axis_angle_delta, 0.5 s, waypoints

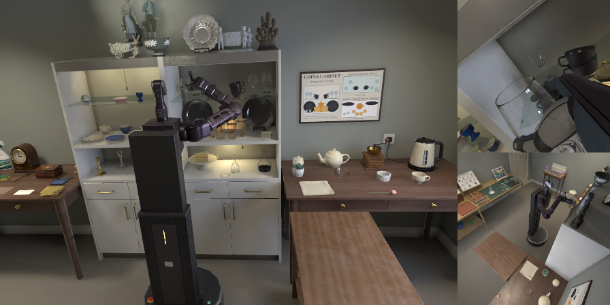R 484 -26 1495, 31 92 -25, 95 -32 0, 53, tips 11 7 105, 17 74 105, 3 72 105, -11 66 102, -23 68 92. Base. Camera -1559 -570 1790, 93 13 -35, 11 -99 -6

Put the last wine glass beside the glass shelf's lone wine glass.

position: 6.2 2.4 -0.2; rotation: -0.65 -0.76 -0.06 0.4; gripper: 3.9; thumb: 0.4 3.4 -0.7; index: -0.1 -2.2 -0.2; middle: 0.0 -1.2 -0.2; ring: 0.1 -0.2 0.0; little: 0.0 0.0 0.0
base: 0.0 0.0 0.0
